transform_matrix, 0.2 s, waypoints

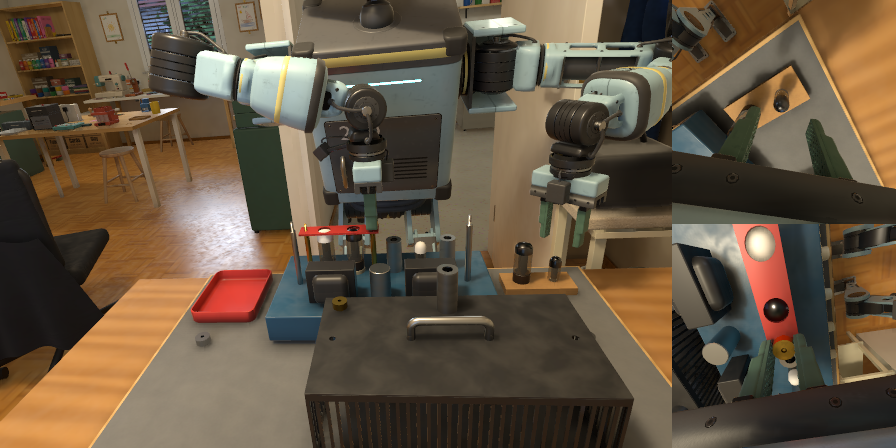R 365 -23 361, 0 0 -100, -100 -2 0, 22. L 348 324 307, 0 0 -100, 71 70 0, 50. Base. Camera 1102 20 691, -90 -14 -41, -11 99 -9
right matrix: 0.015 -1.000 -0.001 0.365 -1.000 -0.015 0.002 -0.023 -0.002 0.001 -1.000 0.361; gripper: 0.022
left matrix: -0.701 0.714 -0.002 0.348 0.714 0.701 0.002 0.324 0.003 0.000 -1.000 0.307; gripper: 0.050
base: 0.000 0.000 0.000

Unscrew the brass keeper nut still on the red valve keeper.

right matrix: 0.521 -0.854 -0.002 0.365 -0.854 -0.521 0.001 -0.023 -0.002 0.001 -1.000 0.361; gripper: 0.000
left matrix: -0.701 0.714 -0.001 0.348 0.714 0.701 0.002 0.324 0.002 0.001 -1.000 0.307
